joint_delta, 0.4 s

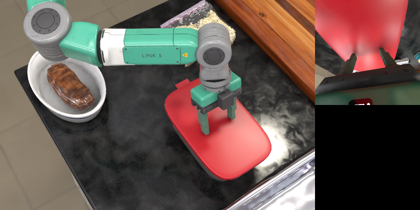R joints 26 79 -83 82 63 -85 55, 628 135 1016, 31 -1 -95, 1 100 0, 68. Torso joints 193. Camera 962 -282 1911, -43 30 -85, 54 84 2

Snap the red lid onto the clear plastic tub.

R518560548551558432518534 T498
